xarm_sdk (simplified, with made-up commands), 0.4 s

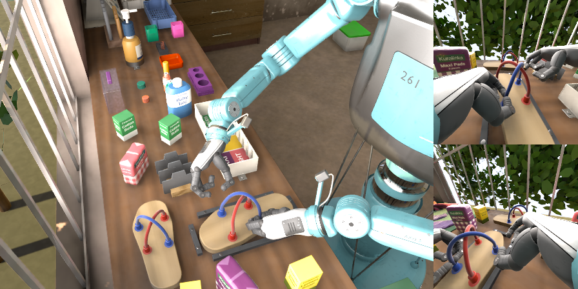R 550 -182 62, 10 74 -67, 100 -7 6, 16, tips 18 25 107, 17 69 108, 6 43 74. L 498 -90 35, -1 -72 -69, -100 6 -6, 0, tips 19 -36 104, 19 -53 105, 6 -44 69. Base. Camera 824 225 707, -40 -60 -69, -83 56 0
right.set_servo_cartesian([549.9, -182.1, 61.6, 174.7, -47.8, 89.7])
right.set_gripper_position(138)
right.move_thumb(17.5, 25.4, 106.7)
right.move_index(17.0, 68.8, 107.7)
right.move_middle(6.1, 43.2, 74.3)
left.set_servo_cartesian([497.7, -90.1, 34.8, -175.4, -46.0, -96.9])
left.set_gripper_position(0)
left.move_thumb(19.1, -36.4, 103.5)
left.move_index(19.2, -53.5, 105.5)
left.move_middle(6.0, -43.8, 68.9)
base.move(0.0, 0.0, 0.0)

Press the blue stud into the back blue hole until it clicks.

right.set_servo_cartesian([551.3, -182.4, 60.6, 174.8, -47.8, 89.6])
right.move_thumb(17.5, 25.5, 106.7)
right.move_index(17.0, 68.7, 107.7)
right.move_middle(6.1, 43.3, 74.5)
left.set_servo_cartesian([496.6, -85.6, 13.8, -176.6, -45.0, -95.7])
left.move_thumb(20.2, -53.5, 95.3)
left.move_index(22.7, -37.1, 96.1)
left.move_middle(6.0, -43.8, 64.1)
base.move(0.2, -0.2, 0.0)
